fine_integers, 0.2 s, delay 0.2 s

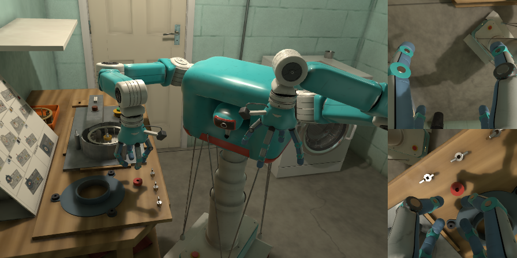R 513 -96 87, 0 1 -100, 88 -48 0, 37, tips 0 -26 123, 25 0 123, 0 25 123, -25 0 123. L 395 262 209, 0 0 -100, 0 -100 0, 126, tips 0 73 123, 73 0 123, 0 -73 123, -73 0 123. Base. Camera 1054 435 603, -75 -46 -47, -55 83 6
51271,-9643,8716,-26995,-15962,-78,3713,0,-2553,12325,2519,0,12275,0,2500,12265,-2528,0,12279,39455,26168,20898,31415,7,-23,12610,0,7273,12311,7279,0,12308,0,-7278,12309,-7280,0,12308,0,0,0

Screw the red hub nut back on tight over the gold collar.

51892,-8032,5701,-25087,-18845,-188,3711,0,-2598,12329,2449,0,12273,0,2510,12261,-2538,0,12275,39426,26157,20913,31412,9,-13,12610,0,7273,12311,7279,0,12308,0,-7278,12309,-7280,0,12308,4,-2,4
